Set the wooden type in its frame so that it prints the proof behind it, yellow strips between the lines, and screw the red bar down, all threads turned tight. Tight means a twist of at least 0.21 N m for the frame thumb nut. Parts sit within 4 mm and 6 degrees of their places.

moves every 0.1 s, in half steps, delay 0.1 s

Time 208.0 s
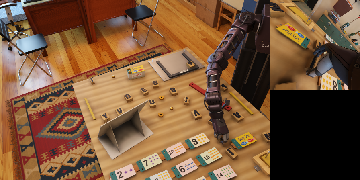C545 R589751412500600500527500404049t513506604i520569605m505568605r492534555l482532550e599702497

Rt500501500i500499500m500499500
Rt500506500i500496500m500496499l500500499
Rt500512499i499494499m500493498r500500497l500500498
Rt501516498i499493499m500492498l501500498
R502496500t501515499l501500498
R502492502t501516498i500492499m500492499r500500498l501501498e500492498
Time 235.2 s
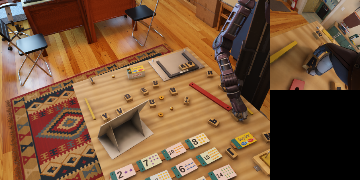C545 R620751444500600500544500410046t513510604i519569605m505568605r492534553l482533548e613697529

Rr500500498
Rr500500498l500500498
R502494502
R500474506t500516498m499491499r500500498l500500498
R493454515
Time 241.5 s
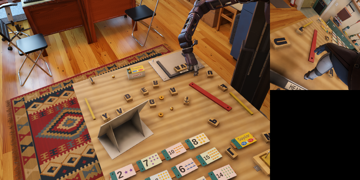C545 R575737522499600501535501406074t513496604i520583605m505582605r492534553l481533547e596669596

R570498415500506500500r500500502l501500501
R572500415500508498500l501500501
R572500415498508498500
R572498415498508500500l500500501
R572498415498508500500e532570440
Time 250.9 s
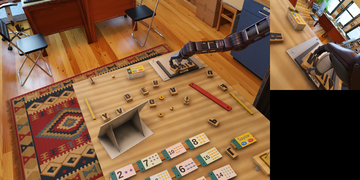C545 R547739538500600499443501582045t513510605i520567605m505567605r491536547l482535543e632690524

R480520524502530500500
R493512509502516502500
R500502500
hold
hold
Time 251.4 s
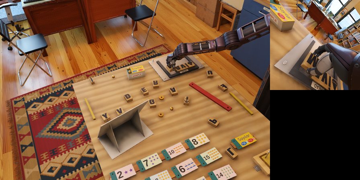C545 R543742543500600500460500592045t513510605i520567605m505567605r491536547l482535543e620683517

hold
hold
R502496496
hold
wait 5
R510508495498500502500
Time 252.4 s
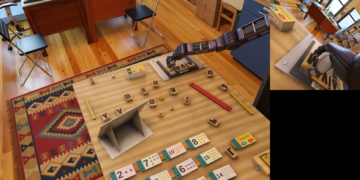C545 R543742543500600500460500592045t513510605i520567605m505567605r491536547l482535543e620683517

R516516495496498504500
R514516499498498504500
R512512501
R508516497
R504520496
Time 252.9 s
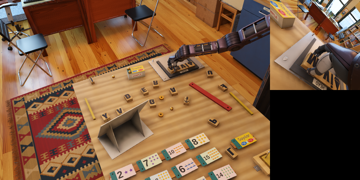C545 R545746542498600499459500591045t513510605i520567605m505567605r491536547l482535543e623686518

R504516496
R504508496
R504504496
hold
hold
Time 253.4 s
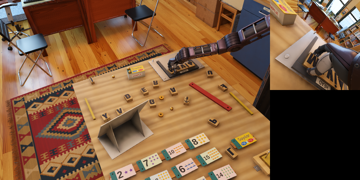C545 R546749542498600499459500591045t513510605i520568605m505567605r491536547l482535543e623686516

R502496496t500512499i500495500m500493499
R502494496t500504500i500498500m500498500
Rt500499500i500501500m500501500
R504490498t500497500i500503500m500503500
R504472498t500496500i500504500m500503500
R504456498
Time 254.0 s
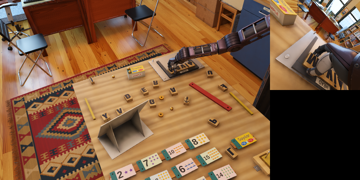C545 R545748542498600499459500591049t513508605i520570606m505570605r491536547l482535543e623686517

R502450498m500502500r500500501l500500501
R502452500r500499503l500498502
R502470500l501498505
Rt500501500r500498505l500499503
Rr500500504l500500502
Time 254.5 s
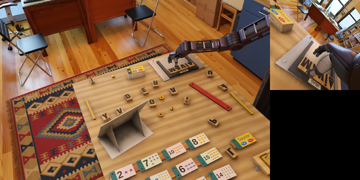C545 R546737542498600498459500591055t513505605i520573606m505572605r491535549l482534545e625687520

Rl500500501
R502498498r500500503l501500501
R498492494500494500500r500500502l501500501
R485476481504478500500l500500501e495488512
R469456462508456499500r500500501l500500501e491482521
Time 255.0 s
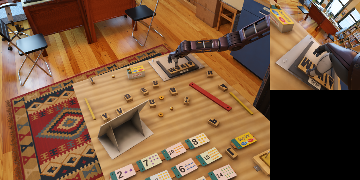C545 R545737541498600498457500591054t513506605i520573606m505572605r491534554l482534548e625687520

R460440439512434497500l500500501e490478525
R462432413516414493500e488474527
R474432384523396490500e488468531
R496440360531382488500l501500501e486462533
R529460344535370483500e486460531
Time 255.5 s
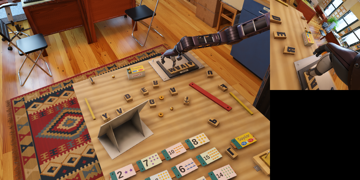C545 R536722523499599512410494544054t513506605i520573606m505572605r491534555l482534549e623681527

R563484341536366477500e486460527
R594506353536368475500l500499501e486460523
R617522371534372475500e485462521
R629532401528386476500e489466517
R621532431520408476500e491472513
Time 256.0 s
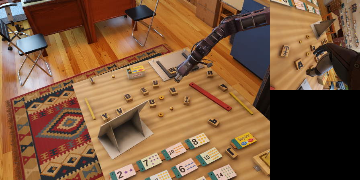C545 R554719484485591539429517432054t513506605i520573606m505572605r491534555l482533550e620670534

R601526457513430479500e493478509
R572518475507452485500
R537508487503478492500
hold
hold
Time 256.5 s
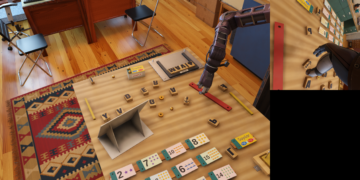C545 R576725473475589539481534408054t513506605i520573606m505572605r491534555l482533551e618665537

hold
hold
hold
R500500500
hold
R502498500500498500500
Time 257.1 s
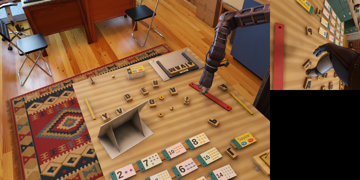C545 R576725473476589538481534408054t513506605i520573606m505572605r491534555l482533551e618665536

hold
hold
R502500498
R506502496500498500500
R513506489502492498500
R527514478504482494500e493504486
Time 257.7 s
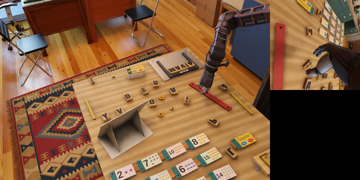C545 R577725473475589538483534408054t513506605i520573606m505572605r491534555l482533551e618665537

R538520469505472490500e491508481
R551524462505462488500e488510475
R563526455505452486500e486510471
R571528455507444483500e483508465
R577526456507438483500
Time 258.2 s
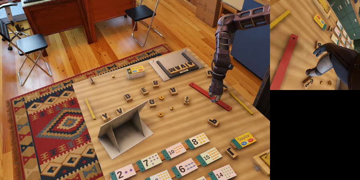C545 R590731463472590533519539410054t513506605i520573606m505572605r491534555l482533551e615667531

R583524460507432481500
R586522468505428480500e479500457
R583520478505426480500e477492460
R577516488503426480500e477488460
R572512499503426480500e479486461
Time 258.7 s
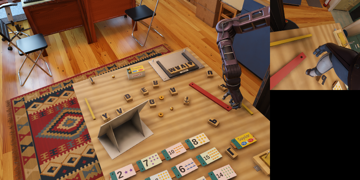C545 R612738455470593519576535445054t513506605i520573606m505572605r491534555l482533551e610667520

R565508507503430480500e479482465
R557506516502432478500e482482469
R548502525500440478500e484480473
R540500527500446478500e484476479
R532498530501452480500e487478481
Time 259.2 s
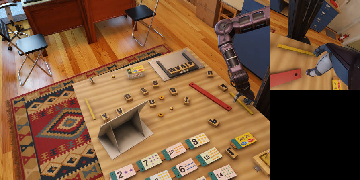C545 R627740458481598504598519502054t513506605i520573606m505572605r491534555l482533551e605663511

R526498530501460480500e489480485
R520496529501468482500e491482491
R514496525499474486500e491482493
R512496521499480488500e494486494
R509496515499486490500e496490496
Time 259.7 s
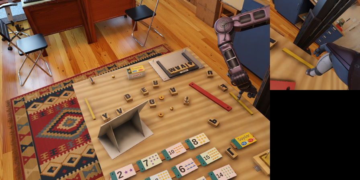C545 R633739466496600500594503534054t513506605i520573606m505572605r491534555l482533551e602657507

R507498508
R504500502502498498500
hold
hold
hold
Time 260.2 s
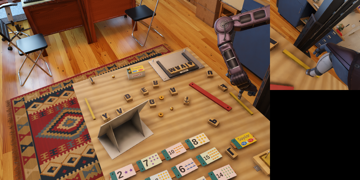C545 R634739467500600500592499538054t513506605i520573606m505572605r491534555l482533551e601656506

R500520502t499504500i500496500m500495500
R498540502500498502500
R498550502t500504500i500496500m500495500
R500550504t500504500i500496500m500495500
R500544506t500504500i500495500m500495500
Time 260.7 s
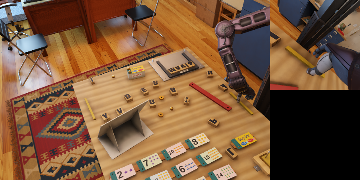C545 R633748468500600500592500539046t512510605i520569606m505567605r491534555l482533551e603661505

R498534504t500504500i500495500m500495500
R500518502498500500500t500504500i500495500m500495500
Rt500504500i500494500m500495500
R502500500t500504500i500494500m500495500
Rt500505500i500494500m500495500
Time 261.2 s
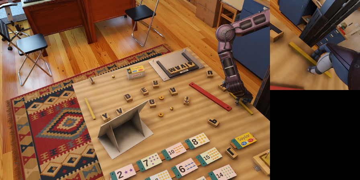C545 R633754469500600500592500539032t513516605i520561606m505560605r491534555l482533551e604665504

Rt500505500i500494500m500495500
Rt500505500i500494500m500495500
Rt500505500i500494500m500494500
Rt500505500i500494500m500494500
Rt500505500i500494500m500494500
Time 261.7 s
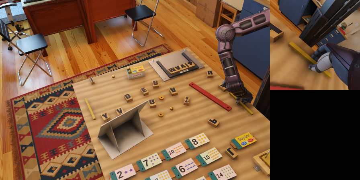C545 R633754469500600500592500539017t513522605i520552606m505552606r491534555l482533551e604665504

Rt500506500i500493500m500494500
Rt500506500i500493500m500494500
Rt500503499i500497499m500498499
Rt500508497i499496497m500497497r500500499l500500499
Rt501514495i498493496m499495496r500500497l501500498
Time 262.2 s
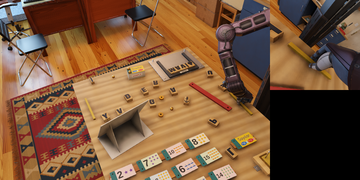C545 R633754469500600500592500539009t513525605i521546607m505547606r491534555l482533551e604665504

Rt502518494i498493496m499494497
Rl501501498
R502486498i498492497m500493497r500500498l501500498
R500462496500504500500r500500498
R493442482500516500500r500500498l500500498
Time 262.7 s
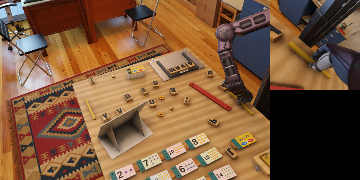C545 R633752468500600500592500538007t512527604i520547606m505547605r491534552l483533547e604664504

R485430463498534500500
R478438445496550500500r500500498l500500498
R471462436496560498500
R469482430496566498500
R469494430496564500500r500501498l500501498
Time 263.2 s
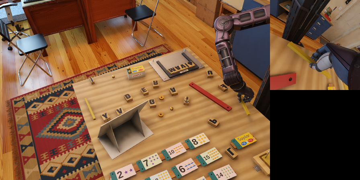C545 R627737456500600497600500497007t512527604i520547606m505547605r492534550l482533545e601655507

R469500432494564502500
R469500432494564502500
R471498432496564502500
R473498432496564504500
R476500442496554504500t503516495r500501499l500501499e499502484
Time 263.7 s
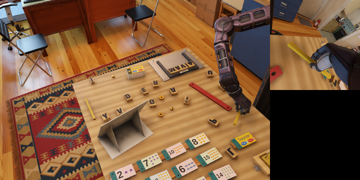C545 R618737437496600495581501441007t512527604i520547606m505547605r492535548l482534543e601657506

R483500457496540502500
R492500474498524502500
R499500490
hold
hold
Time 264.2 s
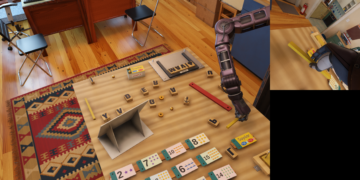C545 R614737429493600495562501422007t513527604i520547606m505547605r492536547l482535542e601657503

hold
hold
hold
R504500502
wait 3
B498497499
B492490496
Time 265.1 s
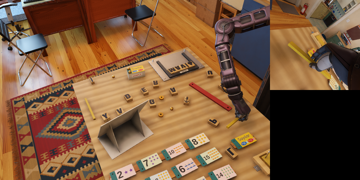C545 R614737429493600495563501422007t513527604i520547606m505547605r492536547l482535542e601657503

B483480491
B475470487
B469462484
B464457482
B462455480
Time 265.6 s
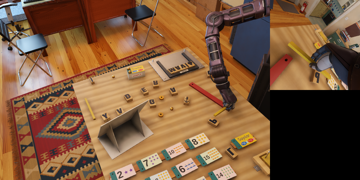C545 R602737451492600496559501419007t513527604i520547606m505547605r492536547l482535542e594657522

B462454480
B462455480
B466460483
B472466485
B479474489
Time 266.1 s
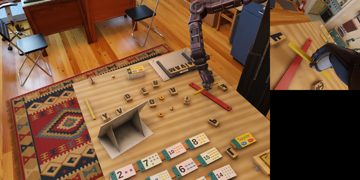C545 R585737487492600496553500415007t513527604i520547606m505547605r492536547l482535542e581657559

B487484493
B495493497
B495493497
B489485494
B480473489
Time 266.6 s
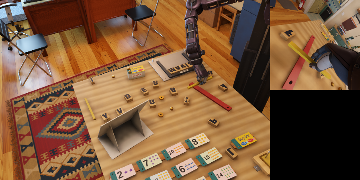C545 R580737497492600497551501414007t513527604i520547606m505547605r492536547l482535542e577657572

B473463485
B468456482
B465453481
B463449481
B464451480
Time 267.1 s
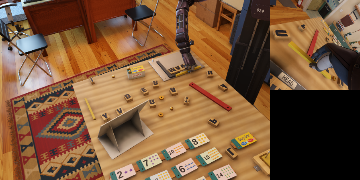C545 R566737528492600498546502411007t513527604i520547606m505547605r492536547l482535542e569657603

B468456481
B472463484
R501502492 B479471488
B485480490
B493491496
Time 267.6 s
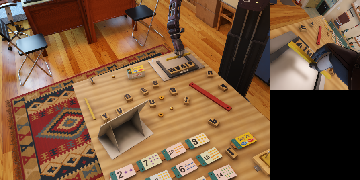C545 R557735562491600497540501408007t513527604i520547606m505547605r492536547l482535542e561657636

hold
hold
hold
R496504506
R491506511
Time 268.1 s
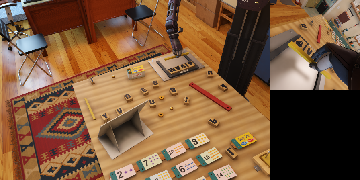C545 R555736563491600497540501408007t513527604i520547606m505547605r492536547l482535542e561658639

R491506509500500500500
R492506505
hold
R494504502
R494506504
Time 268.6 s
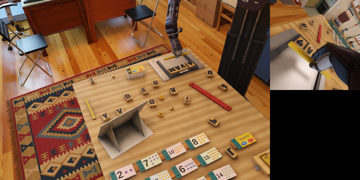C545 R554737564491600498540501408007t513527604i520547606m505547605r492536547l482535542e561657639

R492528505498498500500
R490552503494496500500
R490560503494496502500
R494556504496498502500
R498538506
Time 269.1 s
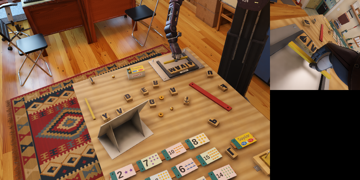C545 R554746563490599494542499409007t513527604i520547606m505547605r492536547l482535542e563664637

R503520508500500498500
R501512508502500496500
R496512504504500496500
R496514502504500494500
R496514502503500492500
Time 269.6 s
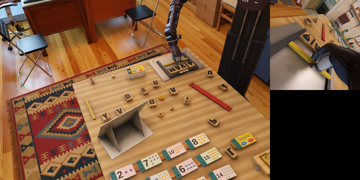C545 R555750564493600495541498409007t513527604i520547606m505547605r492536547l482535542e564667636

R496514504503500492500
R496514504502500494500
hold
R496508504502498498500
hold
